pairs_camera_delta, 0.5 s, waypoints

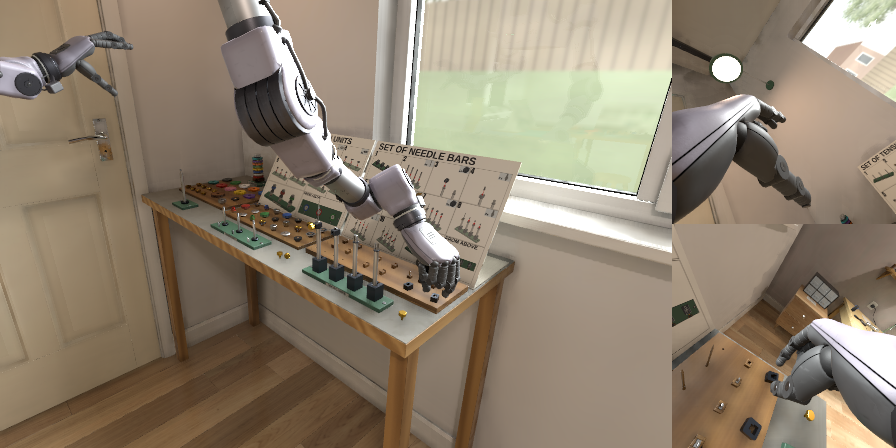R 199 130 768, 1 94 34, 71 23 -67, 11, tips 15 27 125, 22 65 126, 5 43 74, -11 40 66, -27 38 59. L -530 -380 940, 48 7 87, -33 94 10, 96, tips 15 12 123, 26 -105 124, 5 -106 125, -16 -106 122, -40 -102 103. Base. Camera 434, 1 -94 -35

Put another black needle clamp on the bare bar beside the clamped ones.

R: position x=+0 y=+13 z=+5 grip=+1 thumb thumb_x=+0 thumb_y=+0 thumb_z=+0 index index_x=+0 index_y=+1 index_z=+0 middle middle_x=+0 middle_y=+0 middle_z=+0 ring ring_x=+0 ring_y=+0 ring_z=+0 little little_x=+0 little_y=+0 little_z=+0 | L: rotation rx=-0.1 ry=+0.0 rz=+0.0 thumb thumb_x=+0 thumb_y=+0 thumb_z=+0 index index_x=+0 index_y=+0 index_z=+0 middle middle_x=+0 middle_y=+0 middle_z=+0 | base forward=+0 left=+0 turn_left=+0.0
